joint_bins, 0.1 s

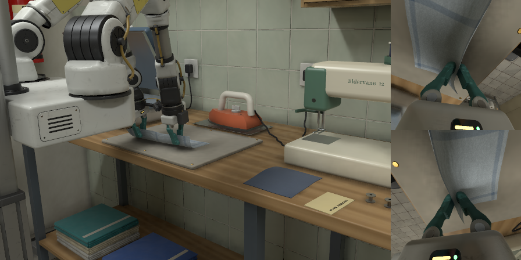R joints -22 50 3 109 -21 14 -54, 432 -17 41, 15 1 -99, 98 13 15, 2. L joints -6 45 1 120 -24 7 -52, 414 142 41, 14 1 -99, -98 -13 -14, 2. Torso joints 753. Camera -418 -912 395, 70 67 -25, 69 -73 -3

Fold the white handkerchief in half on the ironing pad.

128 128 128 128 128 128 128 0 127 128 128 128 128 127 128 1 128
